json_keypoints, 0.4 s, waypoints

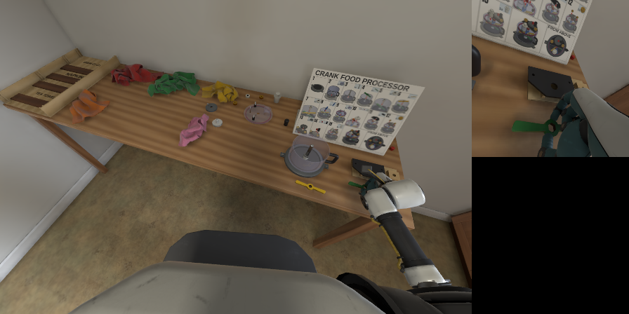R 395 -486 25, 9 11 -99, 75 -66 0, 11, tips 18 28 106, 18 65 108, 6 44 65, -10 41 58, -22 41 53. Base. Head 4 56. Camera 61 -1 687, 56 4 -83, 7 -100 0
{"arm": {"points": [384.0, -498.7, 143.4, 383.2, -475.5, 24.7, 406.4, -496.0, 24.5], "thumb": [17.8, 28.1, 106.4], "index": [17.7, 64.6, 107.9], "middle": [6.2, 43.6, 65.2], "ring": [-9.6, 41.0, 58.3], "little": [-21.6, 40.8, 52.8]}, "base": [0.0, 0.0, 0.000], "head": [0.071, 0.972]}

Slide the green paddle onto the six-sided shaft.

{"arm": {"points": [423.0, -438.0, 204.6, 426.5, -418.2, 85.9, 441.4, -431.6, 85.8], "thumb": [18.0, 31.0, 104.4], "index": [18.5, 59.3, 105.8], "middle": [6.2, 44.6, 64.2], "ring": [-10.6, 41.9, 57.3], "little": [-21.3, 40.9, 52.5]}, "base": [-0.2, 0.0, 0.000]}
